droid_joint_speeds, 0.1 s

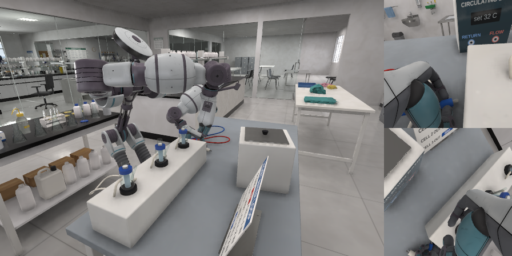R joints 135 32 -100 83 -67 100 -65, 742 -78 1062, -46 51 -72, 19 -74 -65, 10, tips 24 37 133, 26 80 136, 8 54 93. L joints 130 25 -121 130 -137 89 -17, 608 0 854, 25 -27 -93, -75 -66 -1, 5, tips 24 -40 133, 27 -77 135, 8 -54 92. Torso joints 395. Base. Camera 1251 -766 1360, -62 71 -33, 76 65 -2

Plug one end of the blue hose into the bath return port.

[0.00, 0.00, 0.00, 0.00, 0.00, 0.00, 0.00, 0.91, 0.000, 0.000, 0.000, 0.000, 0.000, 0.000, 0.000, 0.000, 0.000, -0.01, -0.01, 0.00, -0.02, -0.01, 0.00, 0.00, 0.99, 0.000, 0.010, 0.000, 0.000, 0.000, 0.000, 0.000, 0.000, 0.000, 0.000, 0.000, 0.000, 0.00]
